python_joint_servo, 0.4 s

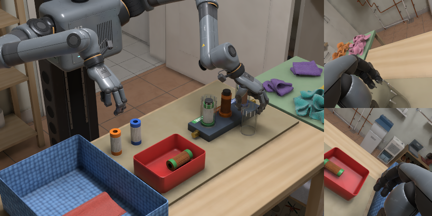R joints 62 85 -40 112 -103 78 -136, 536 -211 1077, 0 0 -100, 100 0 0, 49, tips 17 14 123, 26 79 125, 6 80 125, -13 40 67. L joints 105 58 -119 92 71 -59 101, 705 260 951, 0 1 -100, -79 -61 0, 50, tips 16 -12 124, 26 -79 125, 6 -79 124, -13 -42 57. Torso joints 611. Base. Camera 1737 -1019 1990, -64 54 -54, 65 76 -1
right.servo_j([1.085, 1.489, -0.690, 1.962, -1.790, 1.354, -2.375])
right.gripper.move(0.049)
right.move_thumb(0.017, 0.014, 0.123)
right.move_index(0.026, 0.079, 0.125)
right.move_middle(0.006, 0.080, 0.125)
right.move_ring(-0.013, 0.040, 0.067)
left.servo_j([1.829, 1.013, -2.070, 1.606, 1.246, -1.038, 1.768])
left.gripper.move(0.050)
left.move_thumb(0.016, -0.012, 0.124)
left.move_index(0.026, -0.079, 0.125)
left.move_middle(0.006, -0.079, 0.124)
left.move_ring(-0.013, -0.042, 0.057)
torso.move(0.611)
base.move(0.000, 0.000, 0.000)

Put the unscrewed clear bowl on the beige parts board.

right.servo_j([1.086, 1.485, -0.692, 1.960, -1.792, 1.354, -2.375])
right.move_index(0.027, 0.079, 0.125)
right.move_ring(-0.013, 0.040, 0.066)
left.servo_j([1.810, 1.004, -2.071, 1.598, 1.232, -1.027, 1.782])
left.gripper.move(0.035)
left.move_thumb(0.018, -0.031, 0.121)
left.move_index(0.025, -0.068, 0.123)
left.move_middle(0.006, -0.069, 0.122)
